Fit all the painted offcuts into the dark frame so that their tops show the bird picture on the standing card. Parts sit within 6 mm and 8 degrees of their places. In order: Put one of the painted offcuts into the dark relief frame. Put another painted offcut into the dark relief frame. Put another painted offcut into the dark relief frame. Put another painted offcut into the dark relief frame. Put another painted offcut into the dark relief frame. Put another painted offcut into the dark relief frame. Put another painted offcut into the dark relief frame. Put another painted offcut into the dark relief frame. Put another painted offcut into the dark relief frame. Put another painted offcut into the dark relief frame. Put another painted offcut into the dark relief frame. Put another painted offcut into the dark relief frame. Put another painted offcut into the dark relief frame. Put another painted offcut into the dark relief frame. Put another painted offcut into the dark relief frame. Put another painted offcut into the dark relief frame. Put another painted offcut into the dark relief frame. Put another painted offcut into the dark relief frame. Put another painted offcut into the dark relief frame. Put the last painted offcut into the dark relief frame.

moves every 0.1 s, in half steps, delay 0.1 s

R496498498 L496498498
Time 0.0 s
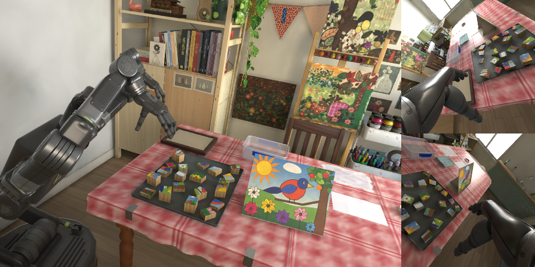C524 R473594462500600500599500490096t515488623i521606624m504606625r487607622l472604602e417594410 L451605563500600500401500510096t515512623i521394624m504394625r487393622l472396602e411612619

R500498496
R505498494499500497500
R525498481500498491500 L499496497
R545498466500496487500
R575498445499494479500
R599498430498492477500
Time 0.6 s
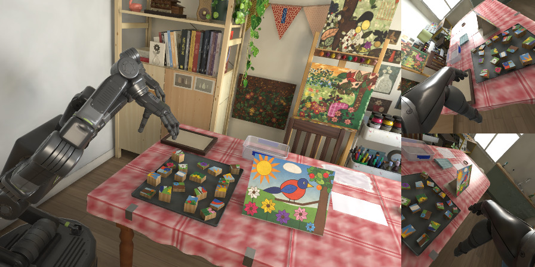C524 R478594459504600500600496491096t515488623i521606624m504606625r487607622l472604602e417595409 L451605564500600500401500510096t515512623i521394624m504394625r487393622l472396602e411612619

R616500418499490475500
R625500413499490473500
R629504410499490473500
R629510410499490473500
R626526411499490473500
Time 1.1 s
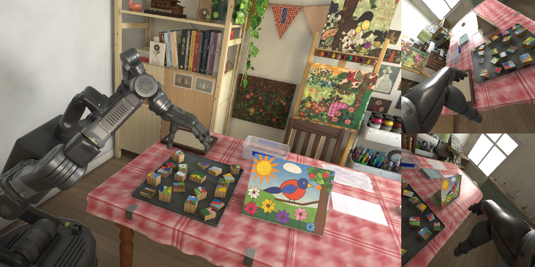C524 R505594441523597500597477499096t515488623i521606624m504606625r487607622l472604602e422603405 L451605563500600500401500510096t515512623i521394624m504394625r487393622l472396602e411612619

R624548415500490471500
R612566422502492472500
R593574433501494474500
R564562453500496480500
R534542474500496487500
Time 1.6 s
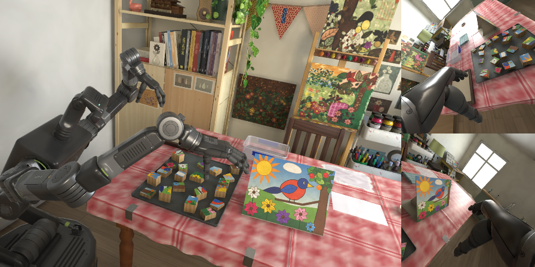C524 R534606423541591502591459505096t515488623i521606624m504606625r487607622l472604602e428615403 L451605563500600500401500510096t515512623i521394624m504394625r487393622l472396602e411612619

R512518488502498492500
R502506496
hold
hold
hold
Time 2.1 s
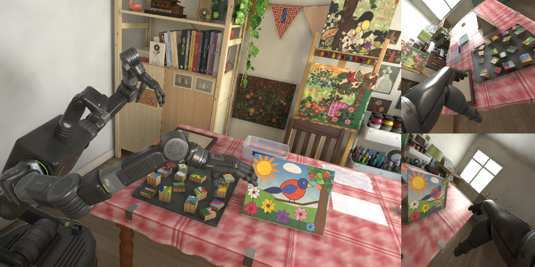C524 R539612419547588504588453507096t515488623i521606624m504606625r487607622l472604602e429620400 L451605563500600500401500510096t515512623i521394624m504394625r487393622l472396602e411612619

hold
hold
R496496500
hold
R496496500
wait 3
Li499500500m500508500r500503501
Li497500500m500530494r500525500l501510505
Li495500500m501553474r501555484l504540505
Li495500500m502552453r502560458l507563484
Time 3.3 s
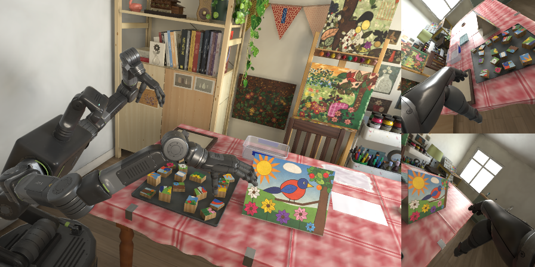C524 R539611420547588504588453507096t515488623i521606624m504606625r487607622l472604602e429620400 L451605563500600500401500510096t515512623i520394624m504404625r487399623l472397603e411612619

Lm502532456r502540445l506553458
Lr501514460l503526456
Lr501502483l501504471
Lr501500496
Lm500500499
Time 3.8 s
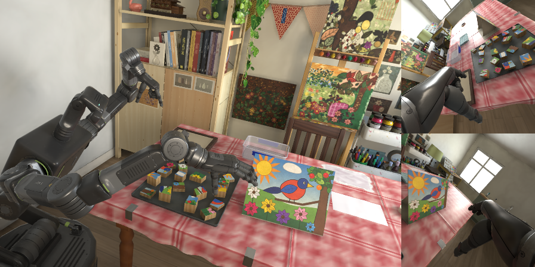C524 R539611420547588504588453506096t515488623i521606624m504606625r487607622l472604602e429620400 L451605563500600500401500510072t515512623i515395624m506456575r490460567l478461564e411612619

R496490500 L496494500r500500499l500500498
R491474500e497480507 L491480500501500498500e497486501
R488454501499500497500e490460513 L488462501e493470501
R487436500e486440520 L487446500500500496500e491454500
R489434504499500497500e484422530 L489440499e498450495
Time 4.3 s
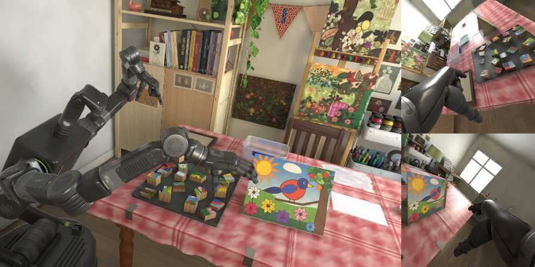C524 R538607420547588503588452507096t515488623i521606624m504606625r487607622l472604602e428616401 L451602563501600500401501510072t515512623i515395624m506456574r490460566l478461560e410609618

R491432505e473402529 L496440498e502450492
R479406501499500493500e460390523 L500444500e502450492
R467390500500502491500e458400514 L500452500e497456496
R455374501499502488500e461410508 L498454499e497458496
R450366503499500488500e462412511 L498450499e497456496
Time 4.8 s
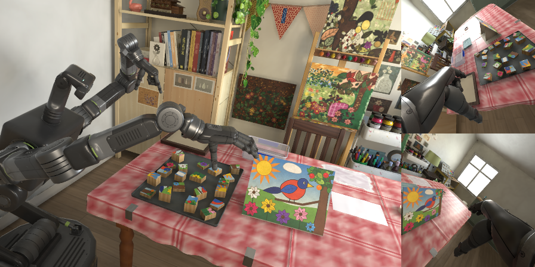C524 R534587420551586503586449507096t515488623i521606624m504606625r487607622l472604602e420594405 L449589564501600500401501510072t515512623i515395624m506456574r490460566l478461560e409597617

R452372504499500488500e463416509 L501454498e498458495
R454380503501500489500e465422508 L501456498e498460495
R454386503500500491500e467424509 L501458498e498460495
R452376504499500488500e464418510 L503452499e496456494
R452386504498500490500e465424508 L501456498500500500500e498460495
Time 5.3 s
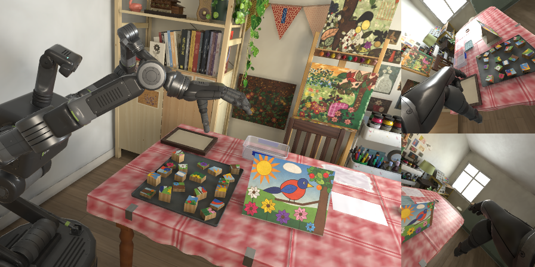C524 R524558421558581502581442507096t515488623i521606624m504606625r487607622l472604602e411574407 L450578563501600500401501510072t515512623i515395624m506456574r490460566l478461560e408587617

R454394505500500491500e468428507 L503460499499500502500e498462495
R463412503499500493500e472438502 L504468497e497466496
R475440501e478452499 L505482498501500503500e496474500
Re491476500 L504494497
hold
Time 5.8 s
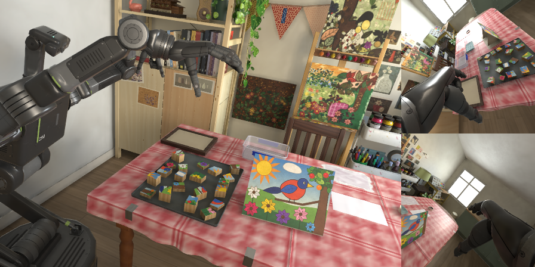C524 R515535422564577501577436508096t515488623i521606624m504606625r487607622l472604602e403558407 L451570563500600500401500510072t515512623i515395624m506456574r490460566l478461560e407579616

hold
hold
hold
R491492500
L496496500
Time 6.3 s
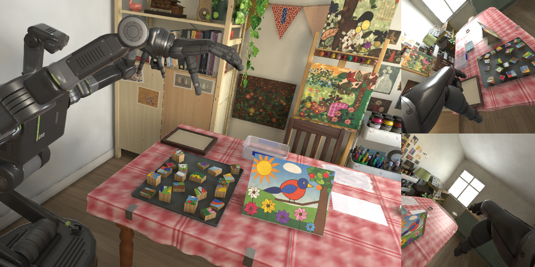C524 R515535422563577501577437508096t515488623i521606624m504606625r487607622l472604602e403557407 L452571563500600500401500510072t515512623i515395624m506456574r490460566l478461560e407579616

hold
hold
hold
hold
hold
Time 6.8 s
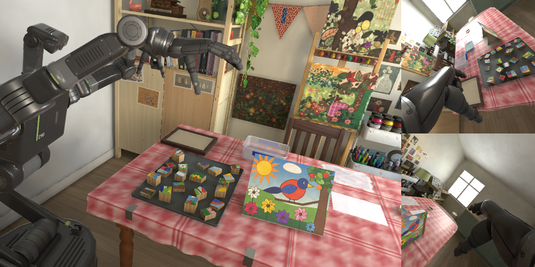C524 R515535422564577501577437508096t515488623i521606624m504606625r487607622l472604602e403557407 L451570563500600500401500510072t515512623i515395624m506456574r490460566l478461560e407579616

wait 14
L498502499t500497501i500508502
L499510502501500498500t500492502i500514502e488504512
L504534506t500489501i500516501e473508525
L510558511t500488501i500512500e461518537
L517590515t500490500i500509500e457538544
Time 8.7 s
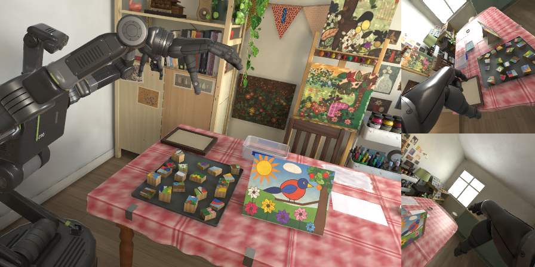C524 R515535422564577501577437508096t515488623i521606624m504606625r487607622l472604602e403557407 L452574564500600501401500510055t515503625i515410626m506456574r490460566l478461560e405579618

L522612519t500490500
L526626521t500498500i500504500
L526632521t500485500i501517499m500500498r500499498l501499498
L526634521t500498500i500501500m500501500r500499500l501500500
L526634521i500497500m500500501
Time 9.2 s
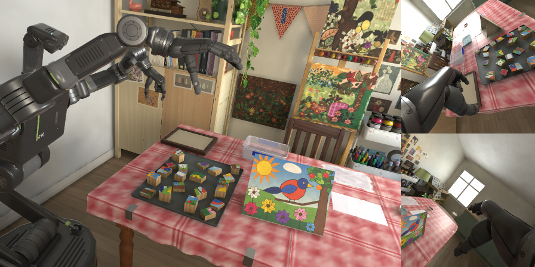C524 R515535422563577501577437508096t515488623i521606624m504606625r487607622l472604602e403557407 L458602569500600500401500510034t515489625i516424625m506456573r490460565l479461559e396591627

L526634521t500502499i499492500m500500501r500500501l500500501
L526632521i500496500
L526632521
L524624520
L521608517
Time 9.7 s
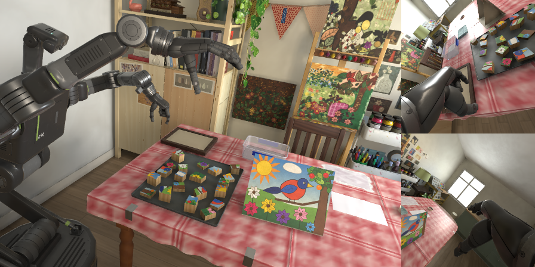C524 R515535422564577501577437508096t515488623i521606624m504606625r487607622l472604602e403557407 L464634574500600500401500510038t515489624i515417626m506456574r490459566l479461560e387601632

L517584515
L511552510
L505526504
L500508500
hold
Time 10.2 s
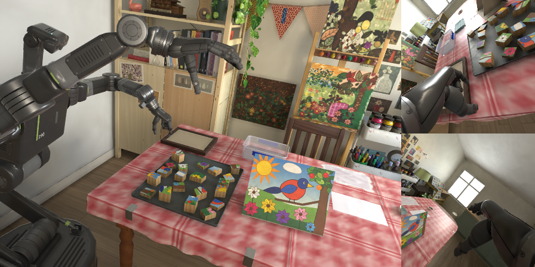C524 R515535422564577501577437508096t515488623i521606624m504606625r487607622l472604602e403557407 L468650577500600500401500510038t515489624i515417626m506456574r490459566l479461560e385605633

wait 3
L499496497
L497494496
hold
L497494496
hold
hold
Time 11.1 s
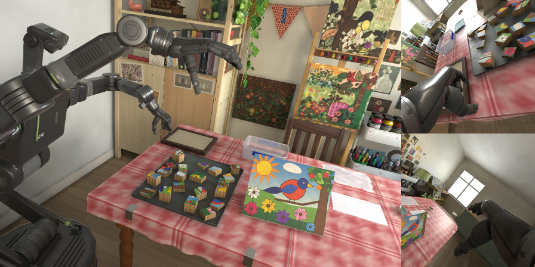C524 R515535422564577501577437508096t515488623i521606624m504606625r487607622l472604602e403557407 L468650576500600500401500510038t515489624i515417626m506456574r490459566l479461560e385605633

hold
B501502497
B504509488
B508519473
B513530457
B517539444
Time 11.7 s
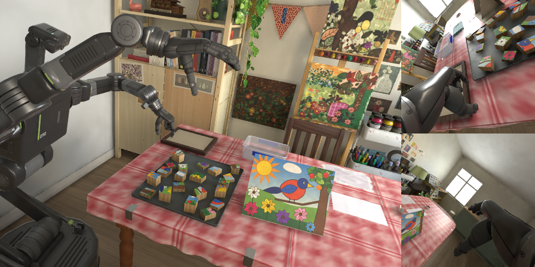C524 R513535417564577498577436503096t515488623i521606624m504606625r487607622l472604602e401557408 L474649573501600501401501515038t515489624i515417626m506456574r490459566l479461560e391605634

B521546434
B524550428
B526553423
B525552424
B524550427
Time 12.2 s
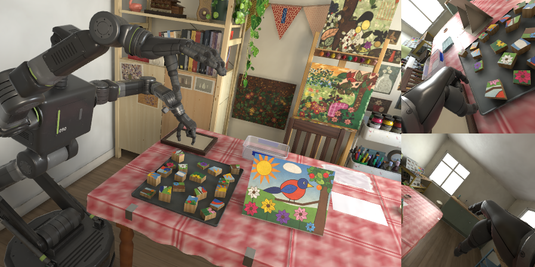C524 R503535399561577483576437485096t515488623i521606624m504606625r487607622l472604602e392557417 L503650560500600500408500539038t515489624i515417626m506456574r490459566l479461560e435605639

B521545433
B517538445
B513529458
B508519472
L496496500 B503508488
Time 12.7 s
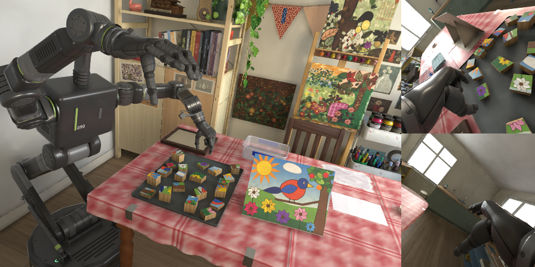C524 R491534386556577471571437470096t515488623i521606624m504606625r487607622l472604602e385557426 L523650544500600500418500557038t515489624i515417626m506456574r490459566l479461560e476605633

hold
hold
hold
hold
hold
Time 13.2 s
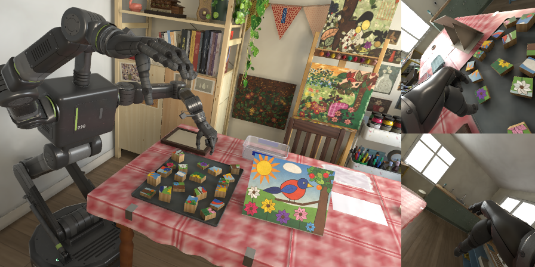C524 R489534385556577470571436469096t515488623i521606624m504606625r487607622l472604602e384557427 L523649543501600500418501557038t515489624i515417626m506456574r490459566l479461560e479605633

hold
hold
hold
R496498500 L500508496
L501520494
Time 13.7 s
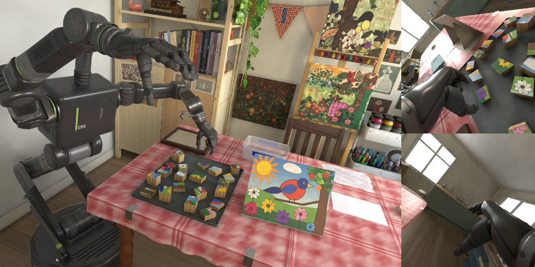C524 R490534385556577470571437469096t515488623i521606624m504606625r487607622l472604602e384557427 L524649543501600500418500557038t515489624i515417626m506456574r490459566l479461560e479605633

L501526494
L499522497500500500500
L498524499
L497532501
L498538499
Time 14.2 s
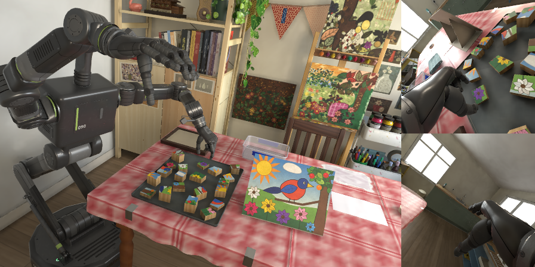C524 R490535385556577470571437469096t515488623i521606624m504606625r487607622l472604602e384557427 L524656542500600500418500557038t515489624i515417626m506456574r490459566l479461560e480606632

L497540501
L498532499
L497520501
L498508499
hold
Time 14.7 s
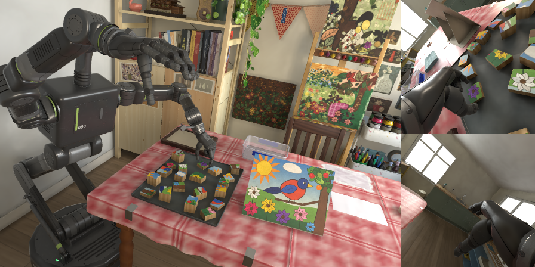C524 R490535385556577470571437469096t515488623i521606624m504606625r487607622l472604602e384557427 L524664542500600500418500557038t515489624i515417626m506456574r490459566l479461560e480608632

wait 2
L497500501
L497506501
L497508501
L498508499
L498506499
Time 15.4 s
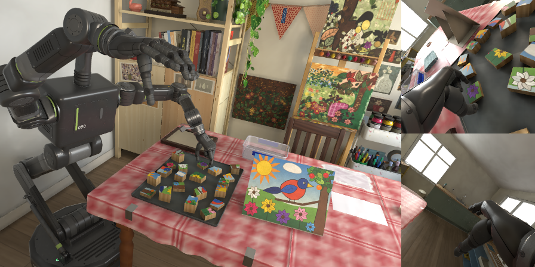C524 R490535385556577470571437469096t515488623i521606624m504606625r487607622l472604602e384557427 L524665542500600500418500557038t515489624i515417626m506456574r490459566l479461560e480609632

L498506499
L498506499
L498504499
L497504501
L497504501
